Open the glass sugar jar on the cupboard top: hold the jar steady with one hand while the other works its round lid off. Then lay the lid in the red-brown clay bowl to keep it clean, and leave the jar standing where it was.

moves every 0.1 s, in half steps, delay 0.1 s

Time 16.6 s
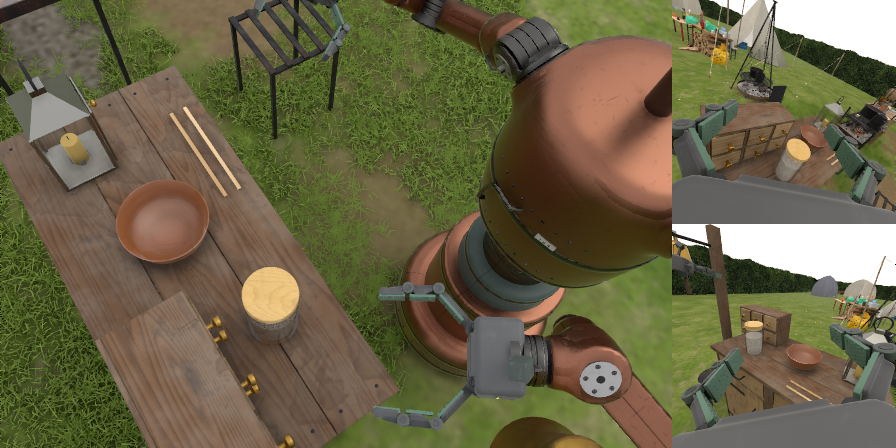C565 R491700439462507408413465533138e579754517 L523679289402518509508492599138e656710243

hold
R500500494502500499500 L501504502
R500504481503500497500 L499510504
R500508456506500494500 L494524508498502501500
R500514429511498490500 L492540513498504501500
R499518401517498486500 L488560521496508501500
R497524381522498482500 L483578526496510501500
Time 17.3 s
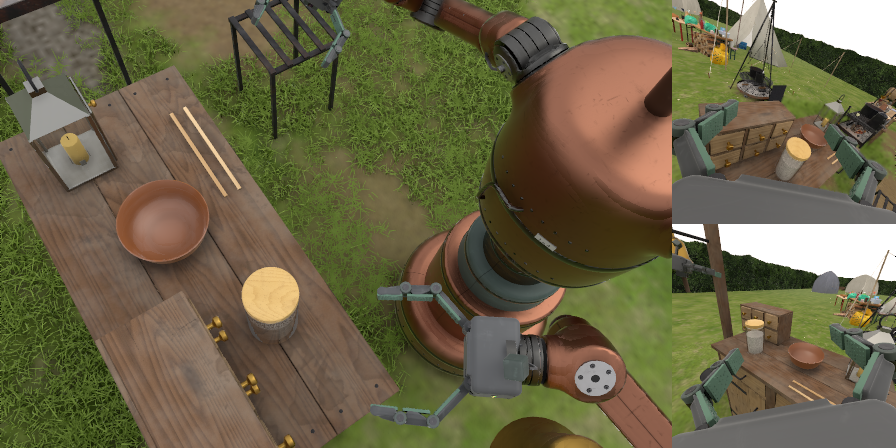C565 R491701434463510408411466532138e577751518 L523683290402518510508493599138e656713244

R498526370523498480500 L483592531494512500500
R498528364523498480500 L481598532494514500500e496568514
R499528361523498480500 L483600533496516499500
R499528361523500480500 L483604533496516499500
R498528360525500479500 L485604532496516499500
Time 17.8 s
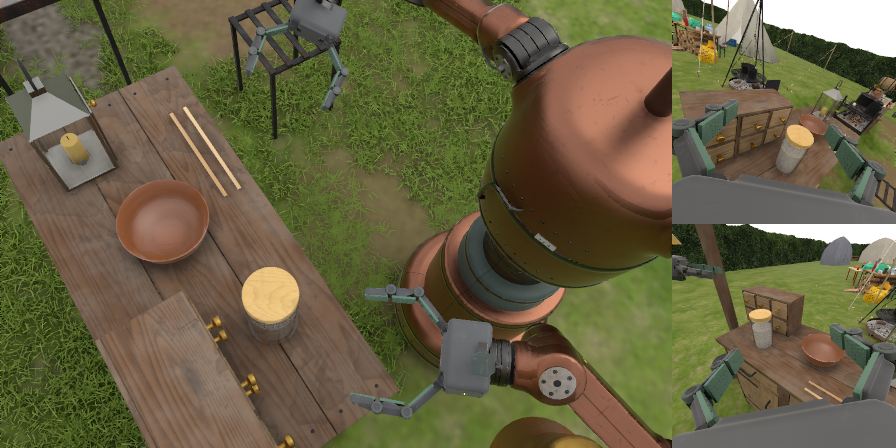C565 R490706409467529410407474526138e564733521 L519700295403519517516496599138e655724246

R500528359525498479500e403322460 L485606532497518499500
R499524380522498482500 L488590529498516501500
R498518410517500488500 L490570522498514501500
R497512438512502492500 L495548516498510501500
R499510452508500493500 L496538514499508498500
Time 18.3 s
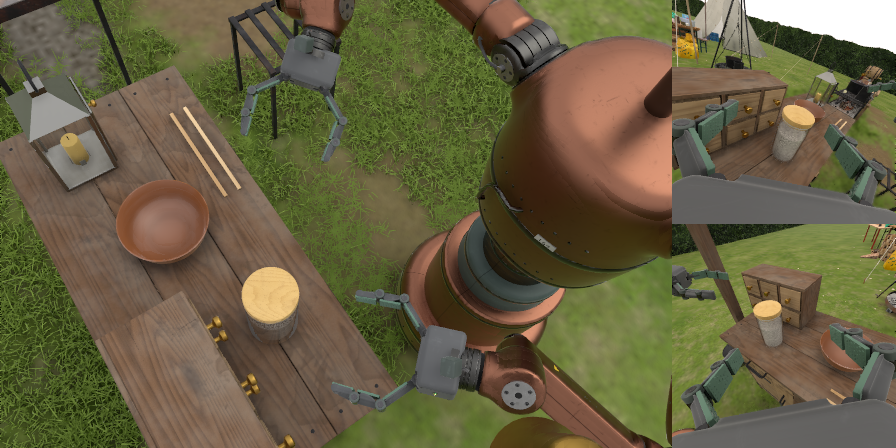C565 R490712383473546415404483521138e547702514 L516719301406519527527498596138e656734248

R496508457506500494500 L495534512499508498500
R497508459506500494500 L495534510499508498500
R496508455508500493500e458488461 L495536510500508500500
R498508448510500491500e440530450 L494542513500510500500
R498512437511500490500e421564433 L492550515499510498500
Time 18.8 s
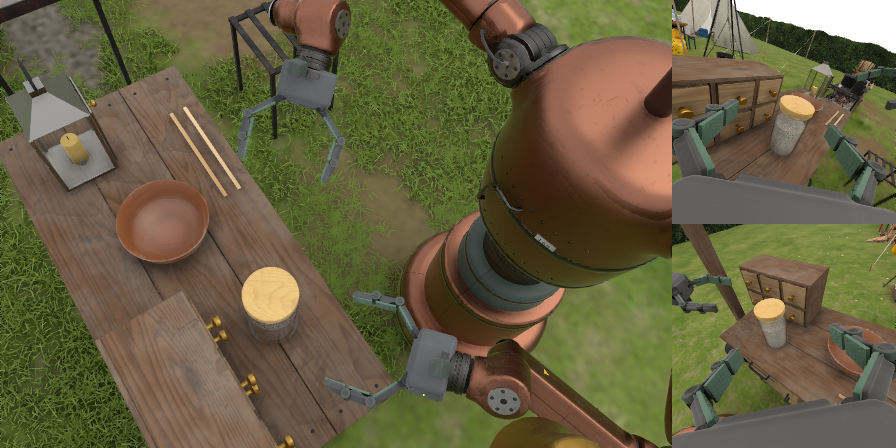C565 R489714374476552418403486520138e541689507 L515726304407520532532499595138e656735249

R498514429511500490500e416574416 L490554516499512498500
R499516412515500489500e408570391 L487562519497514499500
R499520393518500486500 L483574525497518499500
R499520380520498483500 L476578525497520499500
R500522376522498482500 L475574525499520498500
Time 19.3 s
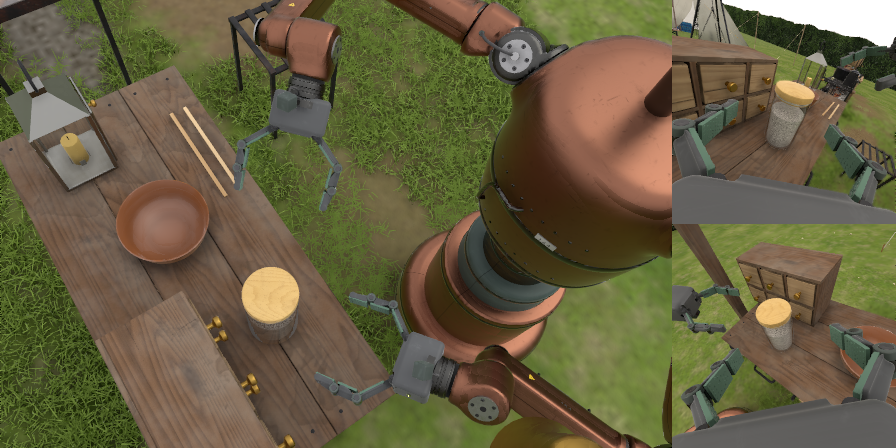C565 R489717359481561423402492519138e524702490 L513737307411521539540500592138e654736249

R502518396518498486500 L479560519499516498500
R502512423514500491500 L484542516
R502508453509500495500 L490524509497506499500
L496512506
hold
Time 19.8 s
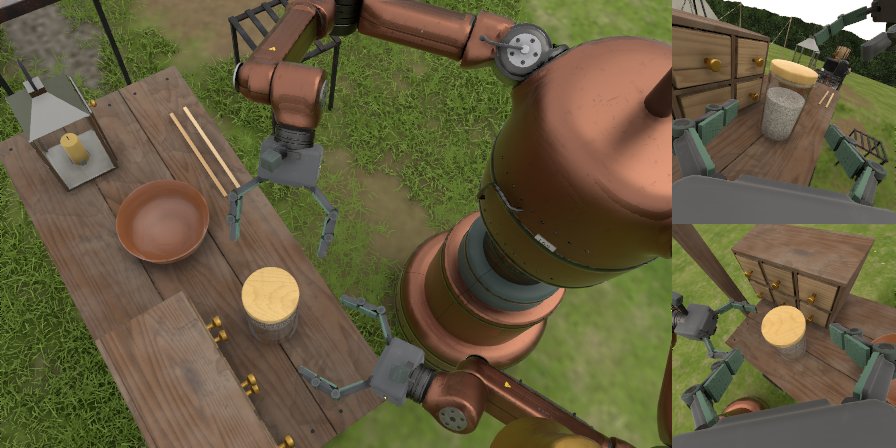C565 R488720340488571430401500517138e512705466 L509749311415522548549500587138e649732249

R501500497
hold
hold
R500500500 L500502500
R499504496 L493508504
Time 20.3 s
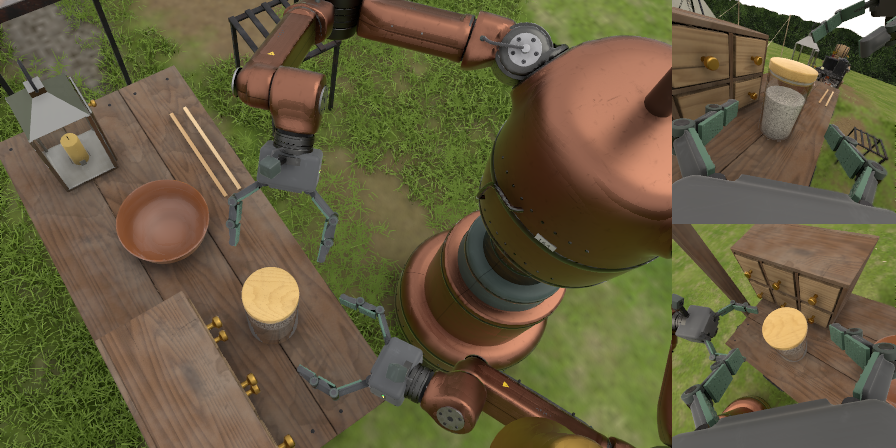C565 R488721339488571431401500517138e512705464 L508749311415522548550500587138e648731249

R499510490 L485518511
R497524478 L467538521
R493536466 L447556530
R492546456 L428568543
R490552451500500500486 L415570549500500500486
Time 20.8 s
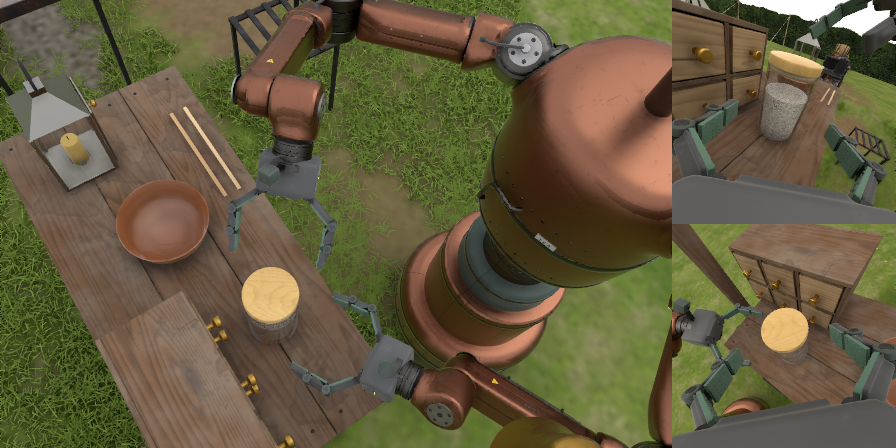C565 R488724336488571431401500517138e511707462 L504754314416522549550500587138e644735252

R493548454 L417556550
R494540462500500500472 L426540545500500500472
R497528472 L444524535
R498520480 L460510526
R500512487 L475504514
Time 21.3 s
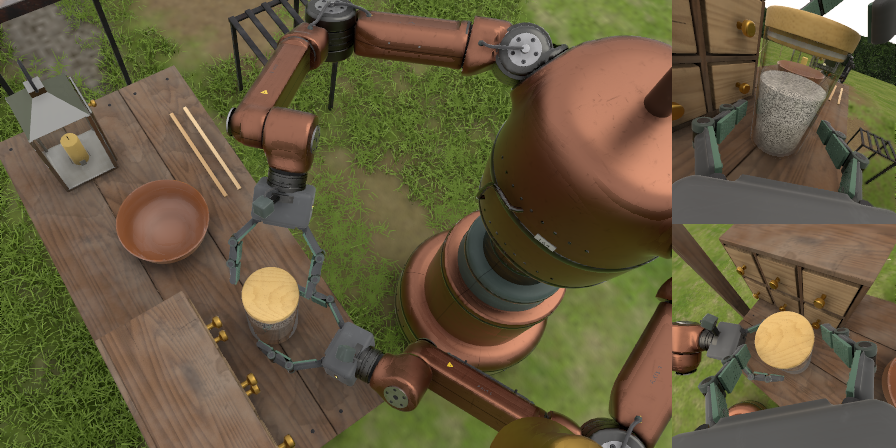C565 R486732328488572431401500517114e510711455 L489765323416522549550500586113e629742261

hold
hold
R502500499500500500478 L501498502500498500478
L501498502
hold
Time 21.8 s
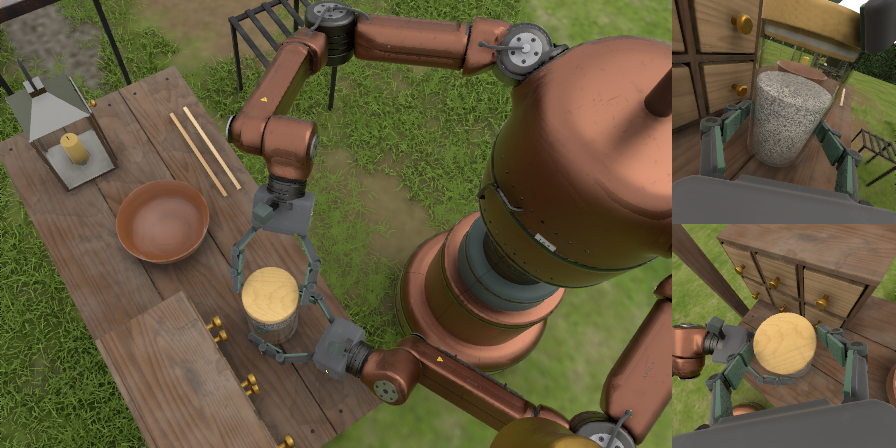C565 R486734326488571431401500517106e510712453 L486765324416523549550500587104e626744264

L500500500500500500500
hold
hold
hold
R502496499
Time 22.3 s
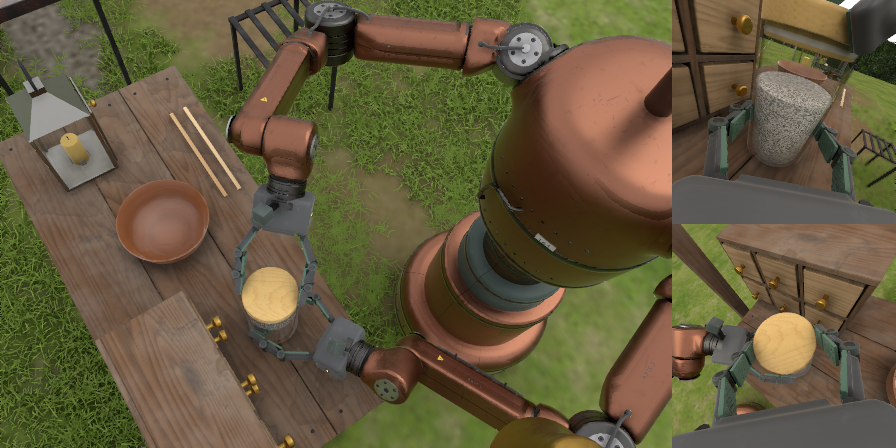C565 R486734326488571431401500517099e510712453 L486765325415523548550500587099e626744264

R502492499 L500504500
R502486499
R502478499 L500506500
R502466499
R497464503
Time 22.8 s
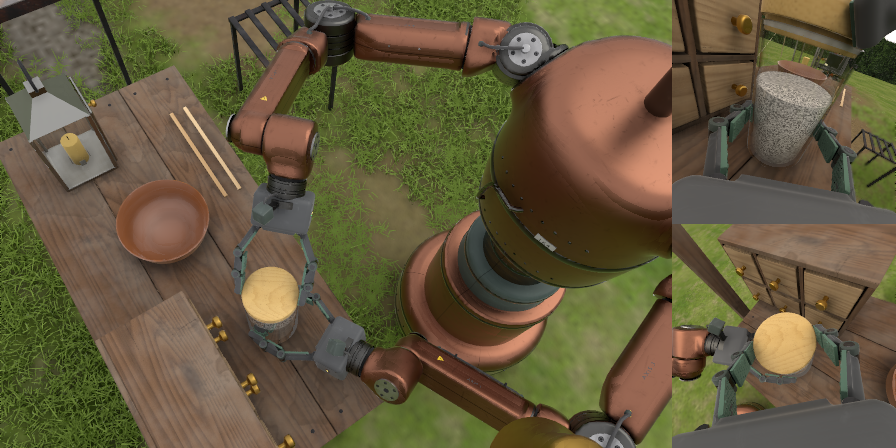C565 R486732326488571431401500517098e509712453 L486765325415523548550500587099e626744264

R488458514
R477452533500502500500
R455456557500504500500 L500504500
R432466577502510499500
R413484589506516498500
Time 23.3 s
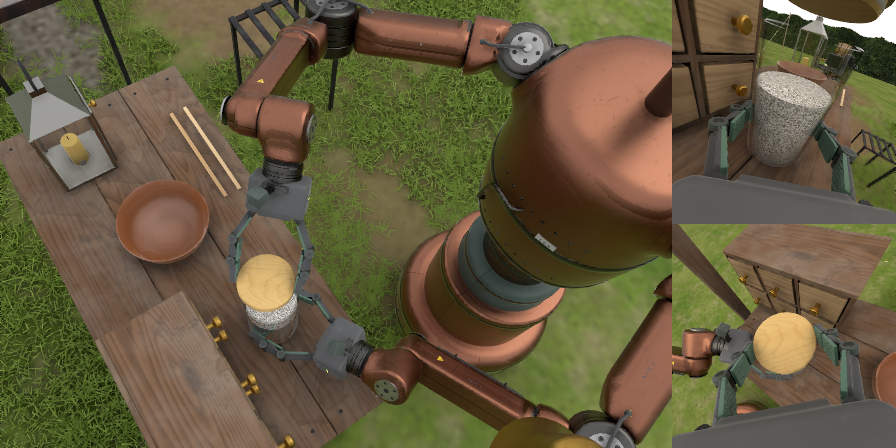C565 R483724330488571431402500518098e510708455 L486765325415522549550500587099e626744264

R405494594508522498500
R400506594510526497500
R398514592510528497500
R395524591510530497500
R394530589510530497500
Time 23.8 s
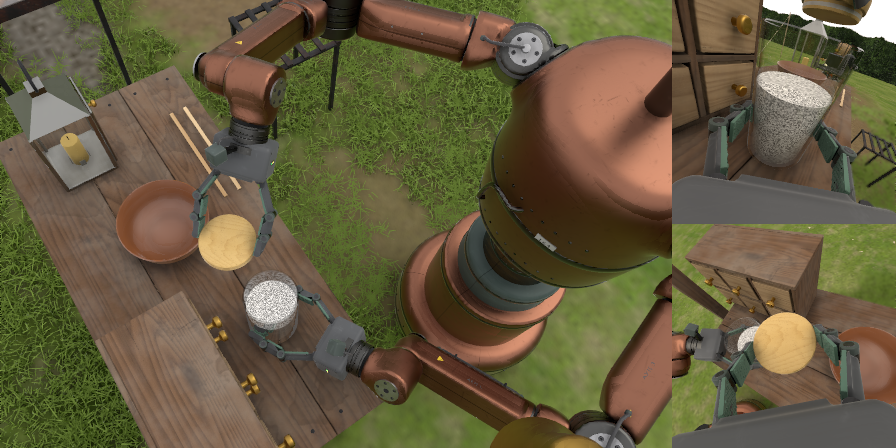C565 R465723348480575437405501531098e512704464 L486765325416522549550500587099e626744264

R395538585510530497500
R396546580510530497500
R396558574510530497500
R399568565510530497500
R411576548510528497500
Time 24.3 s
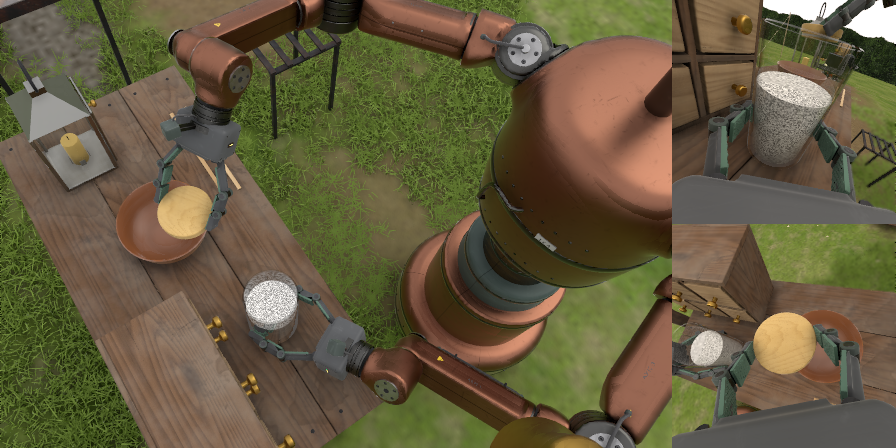C565 R444731364471579446413501549098e513704467 L486765324415522549550500587099e626744264

R425580533508526498500
R446568515506518498500
R466552505504512501500
R481532500
hold
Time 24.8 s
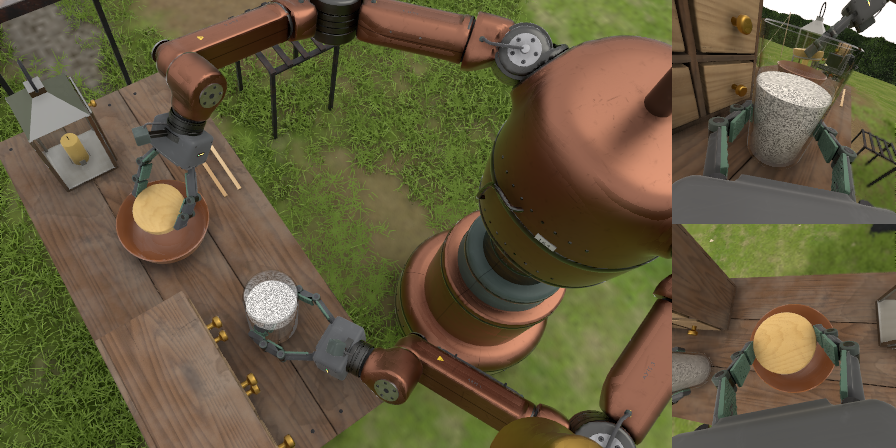C565 R430746371465582455422500562098e511708462 L486765324415522549550500587099e626744264

R498506501500502500500
R500500500
hold
hold
hold
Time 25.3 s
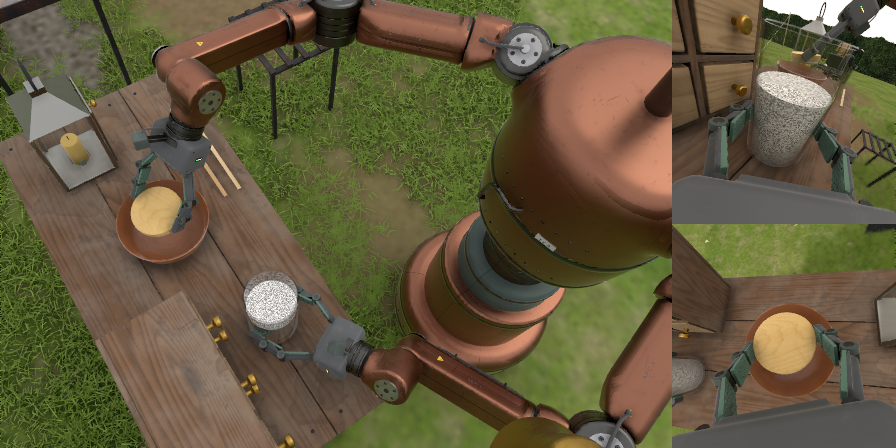C565 R429747371464582456423500563098e511708462 L486765324416522549550500587099e626744264

R500510500 L500504500500500500539
R500526500
R500556500
R500578500
R501588502
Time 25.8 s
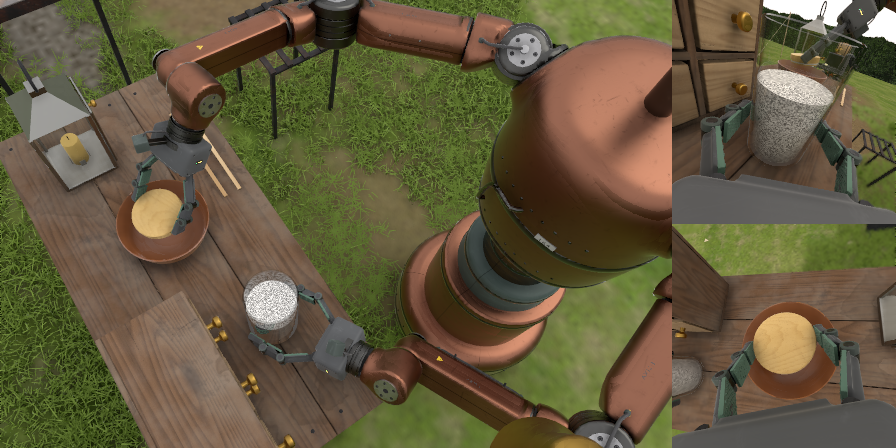C565 R429751370464582456423500563098e511710462 L486766324416522549550500587112e626744264

R501586502
R502570499
R502552499
R502534499
R501520502500500500510
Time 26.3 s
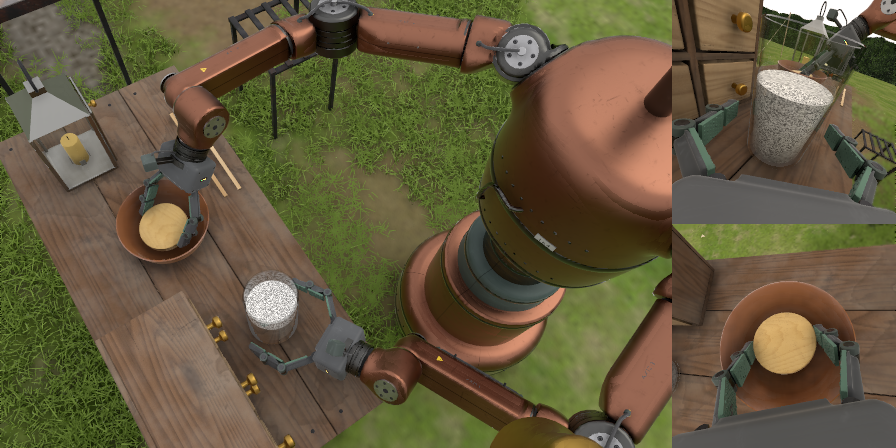C565 R429766370464582456423500563098e512717463 L486766324416522549550500587138e626744264

R500510500
hold
R502502499
R503498501 L502498499
R503490503 L510498497
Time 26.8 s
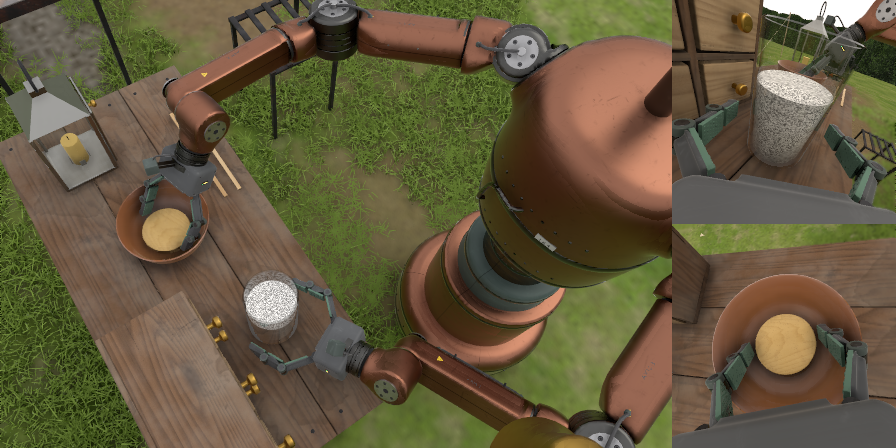C565 R429769370464582456423500563109e512718463 L486766324415522549550500587138e626744264

R506478504 L520498489
R509452510 L539496479
R514426517 L556494467
R521404527 L578488456
R528390533498500501530 L593480449
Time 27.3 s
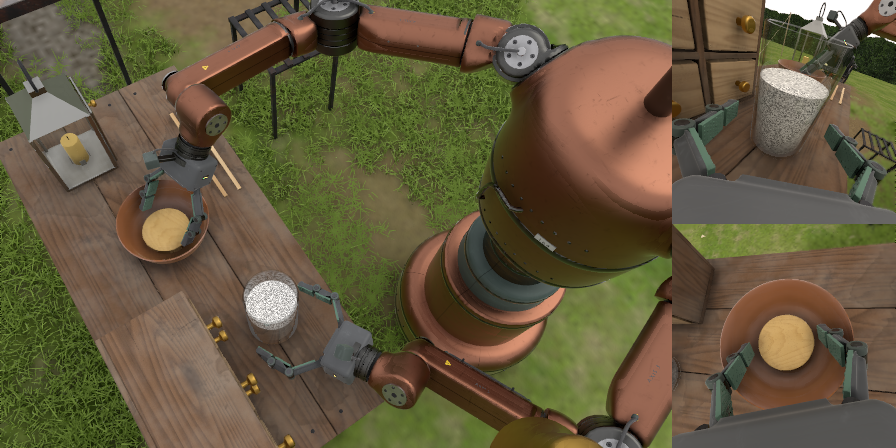C565 R430763372464582456423500563109e513715465 L490765322415522548550500587138e631744261

R537384543499500503500 L600468444
R541386548497500503500 L598458445
R545398553497500503500 L587452451
R542412551496500501500 L573450459
R535436541 L554456472
